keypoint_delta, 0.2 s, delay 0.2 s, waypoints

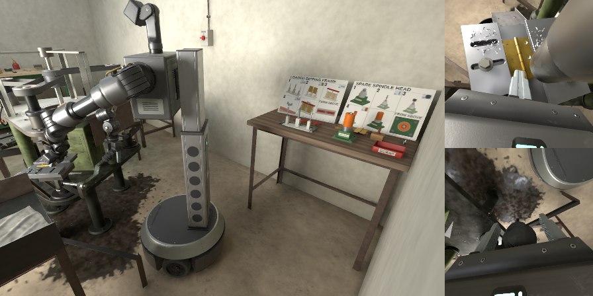R -676 686 1240, -8 99 -11, 83 1 -55, 81. L -983 665 1123, -61 76 21, 32 0 95, 0. Base. Camera 1330, 0 44 90, 100 0 0

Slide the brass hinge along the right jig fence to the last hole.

R499500500501502500501500500 L499500500500500497500500497 B500500500
